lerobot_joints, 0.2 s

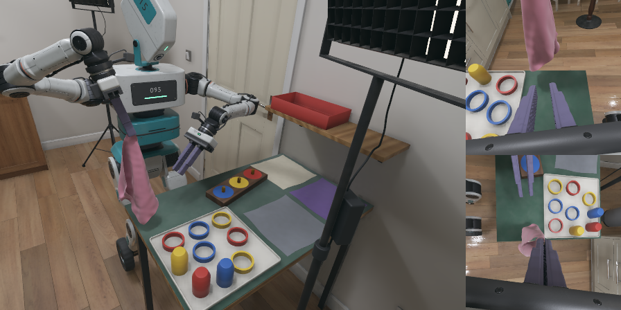R joints 120 49 -87 89 -67 96 -37, 493 -218 380, 20 26 -94, 97 -15 17, 2. L joints 77 35 -78 104 92 -50 -15, 475 -55 184, 13 -73 -67, -98 -18 0, 24. Torso joints 336. Base. Camera 1251 -425 723, -69 55 -48, 59 80 8
{"right_j1.pos": 120.1, "right_j2.pos": 49.0, "right_j3.pos": -87.3, "right_j4.pos": 89.0, "right_j5.pos": -67.0, "right_j6.pos": 96.1, "right_j7.pos": -37.0, "right_grip.pos": 1, "left_j1.pos": 77.2, "left_j2.pos": 35.0, "left_j3.pos": -78.3, "left_j4.pos": 104.5, "left_j5.pos": 92.2, "left_j6.pos": -49.8, "left_j7.pos": -15.3, "left_grip.pos": 18, "t1.pos": 335.8, "forward.pos": 0.0, "left.pos": 0.0, "turn_left.pos": 0.0}

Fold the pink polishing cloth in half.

{"right_j1.pos": 121.2, "right_j2.pos": 48.8, "right_j3.pos": -88.1, "right_j4.pos": 90.6, "right_j5.pos": -68.5, "right_j6.pos": 95.8, "right_j7.pos": -29.0, "right_grip.pos": 0, "left_j1.pos": 77.2, "left_j2.pos": 35.0, "left_j3.pos": -78.3, "left_j4.pos": 104.5, "left_j5.pos": 92.2, "left_j6.pos": -49.8, "left_j7.pos": -15.2, "left_grip.pos": 18, "t1.pos": 335.8, "forward.pos": 0.0, "left.pos": 0.0, "turn_left.pos": 0.0}
